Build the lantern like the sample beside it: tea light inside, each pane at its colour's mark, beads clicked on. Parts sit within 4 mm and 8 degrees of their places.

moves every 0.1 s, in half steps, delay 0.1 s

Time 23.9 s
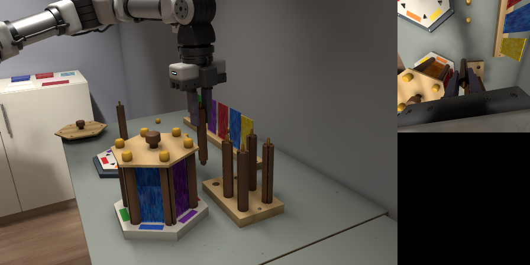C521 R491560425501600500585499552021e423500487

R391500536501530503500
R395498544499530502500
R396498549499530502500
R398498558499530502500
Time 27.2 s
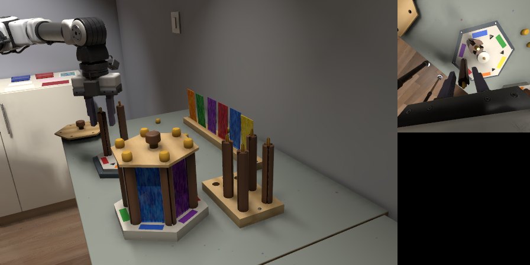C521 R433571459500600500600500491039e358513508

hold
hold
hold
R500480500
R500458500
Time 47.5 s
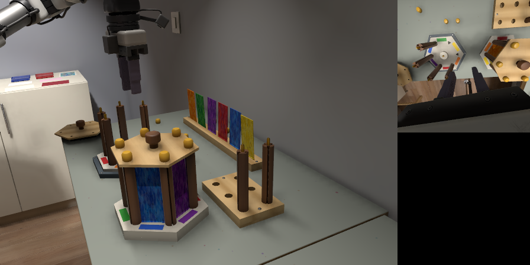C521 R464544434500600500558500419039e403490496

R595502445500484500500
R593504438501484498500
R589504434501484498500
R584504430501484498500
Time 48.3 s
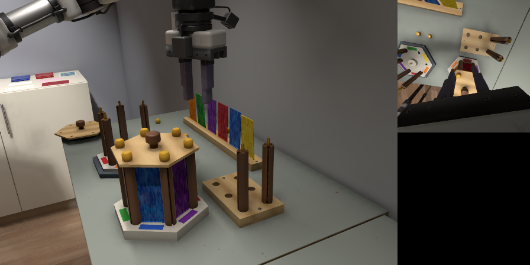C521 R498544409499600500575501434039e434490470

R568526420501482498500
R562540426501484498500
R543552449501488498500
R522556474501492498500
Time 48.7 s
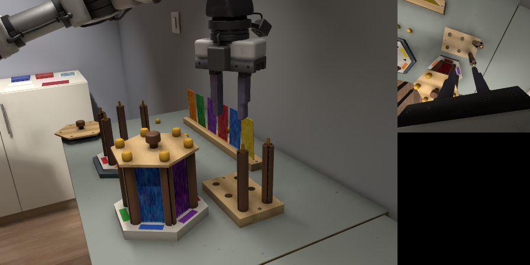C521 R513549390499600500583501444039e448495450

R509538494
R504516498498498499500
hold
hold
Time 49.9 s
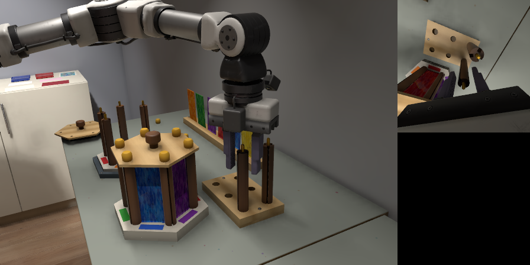C521 R516571389500600500585500448039e451505450

R500500500
R502500501500500500500
hold
hold
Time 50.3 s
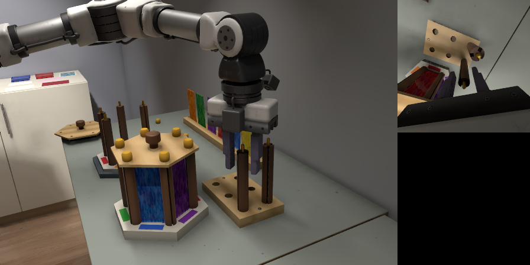C521 R515571389500600500585500448036e450505450

hold
hold
hold
R500480500
R495462504500498500500e494472501
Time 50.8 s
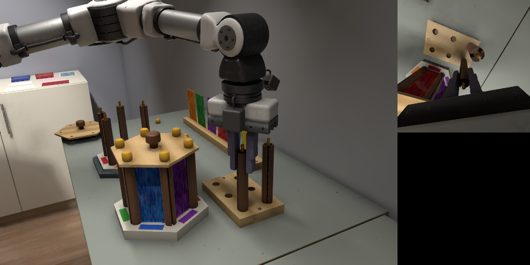C521 R515571389500600500585500448021e450505450

R481450526500494500500
R462452551500488500500
R446466575500484500500
R436484587500484500500
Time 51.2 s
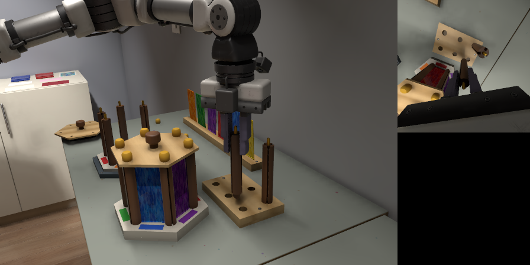C521 R512562394501600500587499451021e447499456

R430496593499484502500
R429498595501484503500
R430498593501484503500
R430498593499484502500
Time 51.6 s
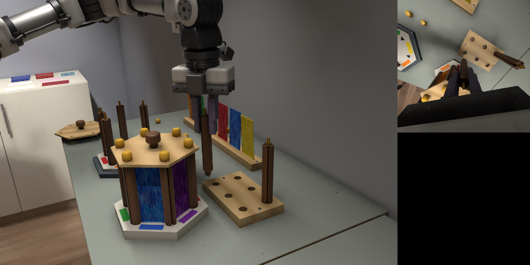C521 R498560412501600500592499462021e433494474

R432498594500482500500
R432498594502482501500e414518573
R430498593502484501500e410524568
R430500593499484502500
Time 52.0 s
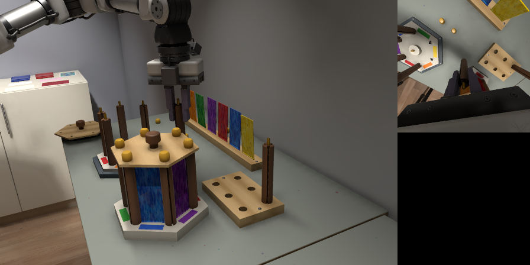C521 R481559434501600500597499475021e411495493

R432502594499484502500
R433512588500484500500
R449530567502486501500
R467540543502490501500
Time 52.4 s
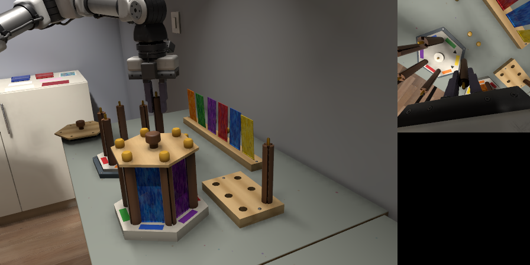C521 R469560450501600500599499485021e395495501

R487530520
R496512507500498500500
hold
hold
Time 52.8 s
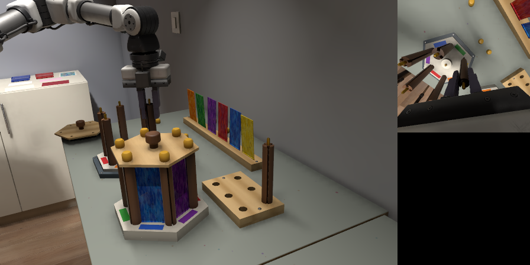C521 R465566456500600500599500489021e389497503

hold
R502502501
R501506503
R501510503
R499510502
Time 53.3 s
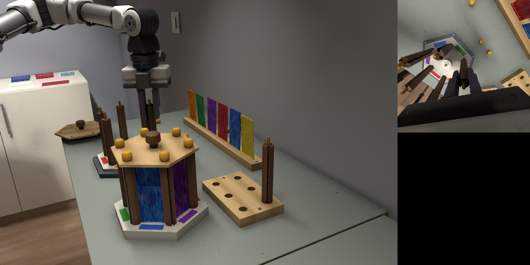C521 R465567457500600500599500490021e389498503

R500510500
R500510500
R500510500
R500510500
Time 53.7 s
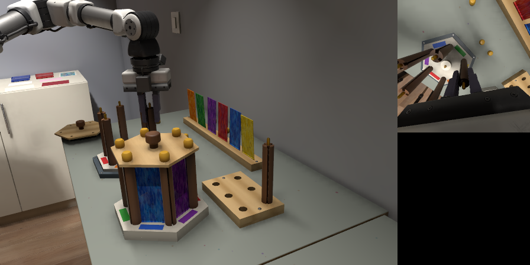C521 R465569457500600500599500490021e389499504

R500510500
R500510500
hold
hold
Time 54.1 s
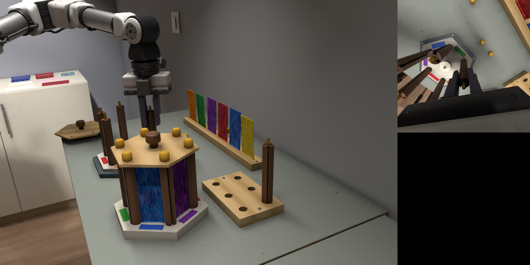C521 R465571457500600500599500490021e390500504

hold
R500500500500500500518
hold
hold
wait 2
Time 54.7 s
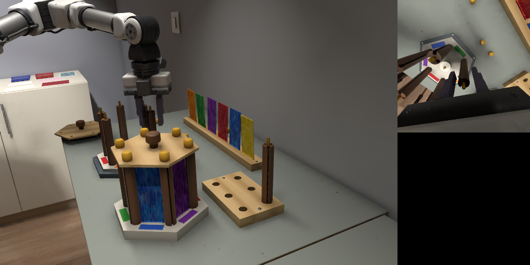C521 R465571457500600500599500490039e390500504

hold
hold
hold
hold
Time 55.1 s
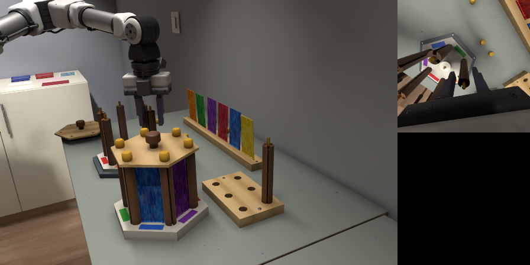C521 R465571457500600500599500490039e390500504

hold
R500482500
R500462500
R503446499500502500500
R504436498500506500500
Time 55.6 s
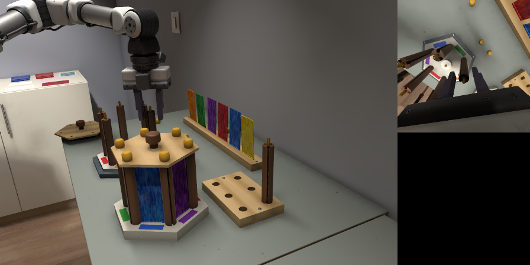C521 R465566457500600500599500490039e389498503

R509420494500512500500
R519408489500518500500
R540410476500520500500
R559424464499520502500
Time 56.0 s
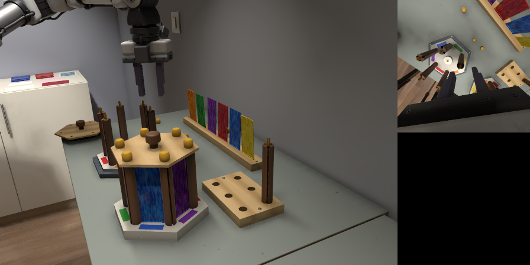C521 R469547454501600501598499478039e392490500

R577452455499520502500
R588478450500520500500
R589498444500520500500
R589508441501520498500
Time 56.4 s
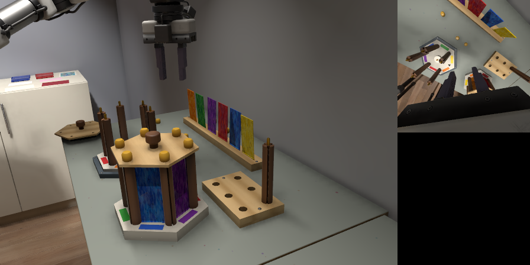C521 R484540446500600500594500466039e406488494

R586514437501520498500
R584516433501520498500
R579516427500520500500
R575516422500520500500
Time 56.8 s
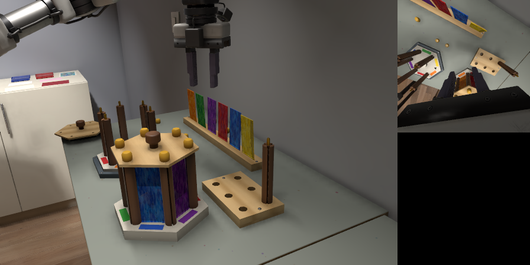C521 R503543430499600500587501451039e429492478

R569514416499522497500
R564514413499522497500
R561514411501520498500
R557516408501520498500
